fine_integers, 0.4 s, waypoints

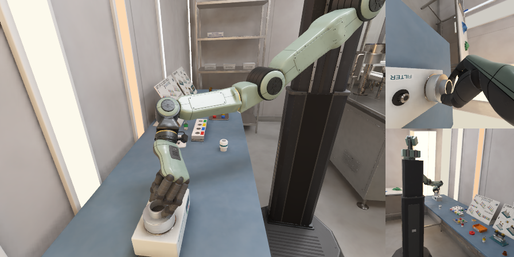R 593 -562 131, 43 -37 -82, 66 75 0, 27, tips 20 23 149, 21 86 150, 8 53 83, -14 49 74. Base. Camera 966 -377 532, -89 -21 -41, -21 98 -4
59336,-56217,13053,9041,23969,-2789,2732,1986,2286,14850,2054,8576,14951,832,5279,8263,-1368,4878,7370,0,0,0

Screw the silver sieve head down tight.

59468,-56119,13093,13209,22442,-3985,1229,2092,3844,14551,2208,7215,14645,833,5282,7726,-1371,5059,6879,2,1,2
